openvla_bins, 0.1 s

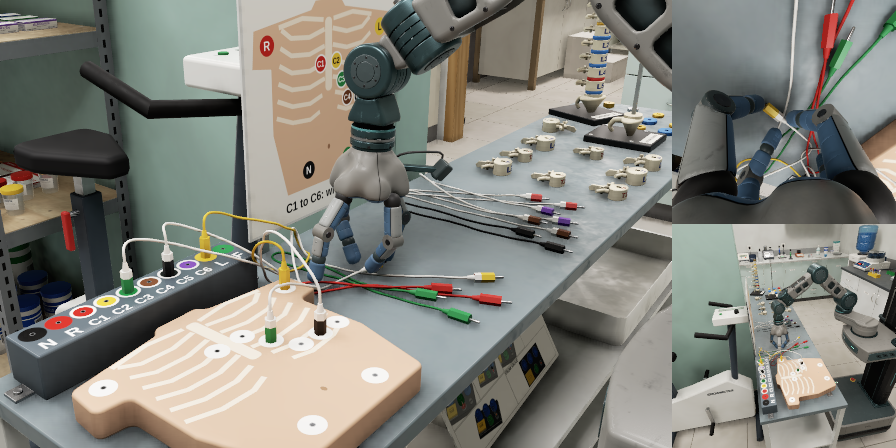R 38 46 1005, -6 94 33, -74 18 -65, 115, tips 0 -47 158, 18 0 157, 0 87 158, -18 0 158. Base. Camera 459, 0 -92 -39

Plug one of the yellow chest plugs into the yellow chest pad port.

128 130 129 128 128 128 184 128 128 128 128 128 128 128 128 128 128 128 128 128 128 128
